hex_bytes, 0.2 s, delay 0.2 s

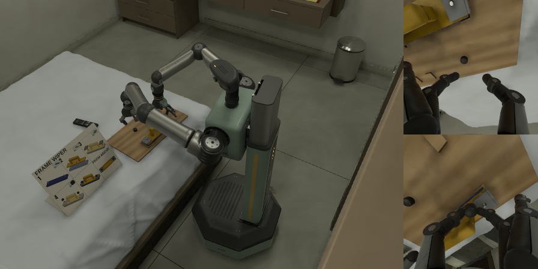R -305 1560 1684, 0 100 -1, 96 1 28, 20, tips 0 -20 144, 23 86 142, 0 18 146, -23 85 142. L -479 1514 1598, -12 97 21, -87 0 -50, 44, tips 0 32 145, 23 -102 129, 0 -30 146, -23 -102 129. Base. Camera 1648, -2 72 70, 100 3 0

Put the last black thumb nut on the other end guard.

7F681A82C800800800F588008008008008008008008008008007ED80883B7DB931800800800A64800800800800800800800800800800800800800800800
